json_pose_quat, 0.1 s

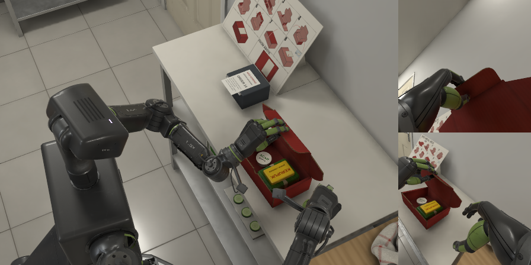R 553 -157 1043, 0 30 -95, 85 50 16, 70, tips 15 5 124, 24 89 126, 6 89 125, -10 41 66, -21 39 60. L 581 86 1059, 98 15 -16, -16 -3 -99, 3, tips 15 -42 123, 25 -60 126, 7 -60 125, -9 -40 58, -22 -40 53. Base. Camera 89 -696 2244, 18 58 -80, 95 -32 -2
{"right": {"position": [0.553, -0.157, 1.043], "rotation": [0.073, -0.484, -0.862, -0.132], "gripper": 0.070, "thumb": [0.015, 0.005, 0.124], "index": [0.024, 0.089, 0.126], "middle": [0.006, 0.089, 0.125], "ring": [-0.010, 0.041, 0.066], "little": [-0.021, 0.039, 0.060]}, "left": {"position": [0.581, 0.086, 1.059], "rotation": [0.489, -0.580, 0.496, -0.423], "gripper": 0.003, "thumb": [0.015, -0.042, 0.123], "index": [0.025, -0.060, 0.126], "middle": [0.007, -0.060, 0.125], "ring": [-0.009, -0.040, 0.058], "little": [-0.022, -0.040, 0.053]}, "base": [0.000, 0.000, 0.000]}

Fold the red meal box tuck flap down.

{"right": {"position": [0.554, -0.157, 1.043], "gripper": 0.069, "index": [0.024, 0.090, 0.126], "middle": [0.006, 0.090, 0.125], "ring": [-0.010, 0.041, 0.067]}, "left": {"position": [0.578, 0.086, 1.039], "rotation": [0.488, -0.582, 0.496, -0.421], "gripper": 0.020, "thumb": [0.015, -0.028, 0.124], "index": [0.025, -0.069, 0.125], "middle": [0.007, -0.070, 0.124], "ring": [-0.009, -0.040, 0.060], "little": [-0.022, -0.039, 0.056]}}
